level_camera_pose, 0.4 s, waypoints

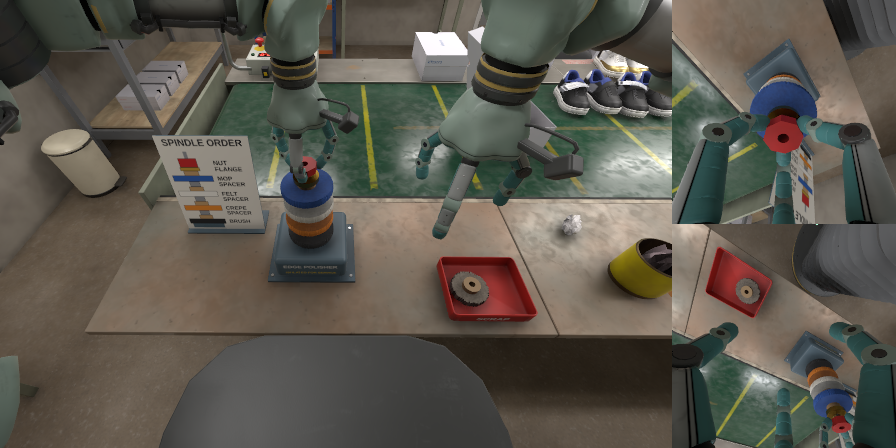R 165 288 288, 0 100 0, -100 0 -1, 113, tips 0 -65 147, 56 32 147, -56 32 147. L -56 330 406, 0 100 0, -7 0 -100, 36, tips 0 25 145, 23 -13 145, -22 -13 146. Base. Head 0 50. Camera 1383, 0 77 64, 100 0 0
R541572322500600500400500499113t500500500i500500500m500500500 L486582352500600500493500400036t500500500i500500500m500500500 B500500500 E500500

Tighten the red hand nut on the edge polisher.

L486582352500600500462500407021t500474486i468520478m534519477 E500499
